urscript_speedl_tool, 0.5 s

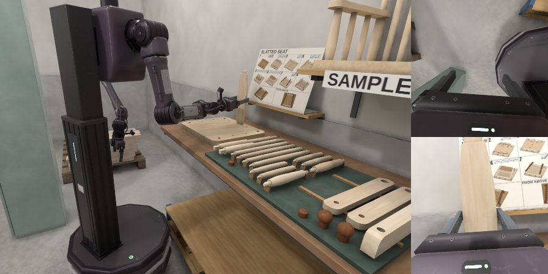R 215 210 1319, 84 -19 51, 52 0 -85, 79. L -535 588 1331, -19 97 13, 58 22 -79, 110. Base. Camera 1162, 1 32 95, 100 -3 0

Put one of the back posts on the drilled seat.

speedl(in_tool([0.012, 0.000, -0.044, 0.00, 0.00, -0.01]), a=5) # right
rq_move(60) # right
speedl(in_tool([0.000, 0.000, 0.000, 0.00, 0.00, 0.00]), a=5) # left
rq_move(0) # left
set_base([0.000, 0.000, 0.000])
